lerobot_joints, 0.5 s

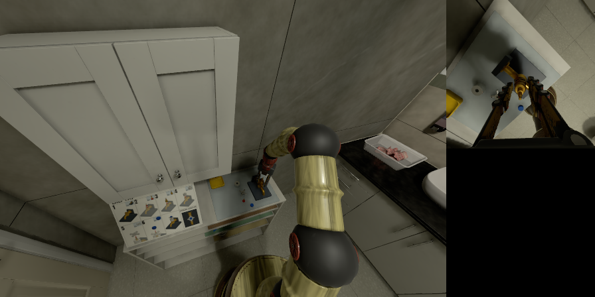R joints 8 24 28 92 0 36 -159, 601 -77 121, 0 0 -100, -49 -87 0, 37. Torso joints 270. Camera 61 189 964, 71 -1 -70, -2 -100 0
{"j1.pos": 7.8, "j2.pos": 24.1, "j3.pos": 27.9, "j4.pos": 91.7, "j5.pos": 0.2, "j6.pos": 36.2, "j7.pos": -158.8, "grip.pos": 28, "t1.pos": 269.6}

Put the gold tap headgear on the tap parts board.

{"j1.pos": 7.9, "j2.pos": 23.9, "j3.pos": 28.2, "j4.pos": 91.6, "j5.pos": 0.5, "j6.pos": 36.2, "j7.pos": -101.0, "grip.pos": 28, "t1.pos": 269.6}
